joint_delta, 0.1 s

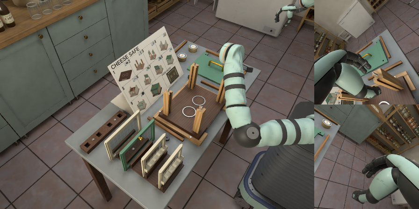R joints 114 104 -73 126 -130 107 -142, 460 -343 277, 0 1 -100, 91 -42 0, 41, tips 13 13 104, 20 66 105, 5 66 105. L joints 79 64 -32 100 134 -100 13, 518 158 235, -1 -1 -100, -30 95 -1, 41, tips 12 -12 104, 20 -65 105, 5 -66 105. Torso joints 166. Base. Camera 312 956 917, 39 -52 -76, -80 -60 0

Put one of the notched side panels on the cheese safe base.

R500500500500500500500501t500499500i500501500m500500500 L498577501566448549633501t500500500i500500500m500500500 B500500500
